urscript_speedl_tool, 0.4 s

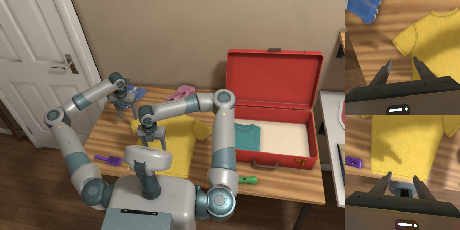R -214 1157 880, 1 100 0, 98 -1 -19, 78. L -381 1158 1133, 0 100 0, 98 0 -19, 78. Base. Camera 2050, -8 72 69, 99 11 0

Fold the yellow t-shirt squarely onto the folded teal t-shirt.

speedl(in_tool([-0.032, -0.140, 0.055, -0.01, 0.01, 0.03]), a=5) # right
rq_move(134) # right
speedl(in_tool([0.059, -0.013, 0.053, 0.00, -0.02, 0.04]), a=5) # left
rq_move(133) # left
set_base([0.000, 0.000, 0.000])
